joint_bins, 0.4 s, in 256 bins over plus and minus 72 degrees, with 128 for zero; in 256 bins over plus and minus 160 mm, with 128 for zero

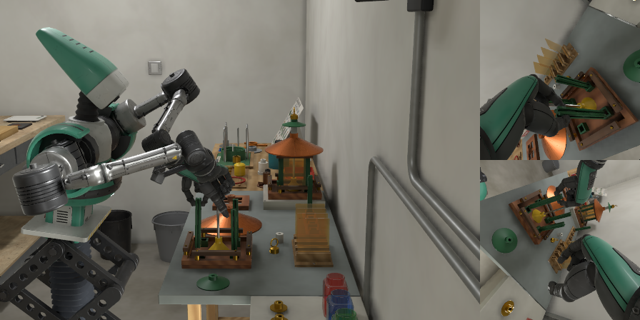R joints 118 86 -97 109 126 -68 -87, 471 -297 241, 46 6 -89, -13 99 0, 23, tips 15 21 124, 15 73 125, 7 43 74, -10 40 66, -21 39 60. L joints 129 -1 -104 109 84 -94 99, 382 -67 186, 0 35 -94, -100 0 0, 4, tips 16 -32 124, 16 -58 126, 6 -45 63, -10 -43 56, -22 -41 51. Torso joints 225. Base. Camera 573 -1692 700, -4 97 -23, 100 4 -1

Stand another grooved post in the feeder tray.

128 128 128 128 128 128 128 62 128 128 128 128 128 128 128 128 128 128 128 128 128 128 128 128 128 127 130 125 129 131 0 128 128 128 128 128 128 128 128 128 128 128 128 128 128 128 128 128 128 128
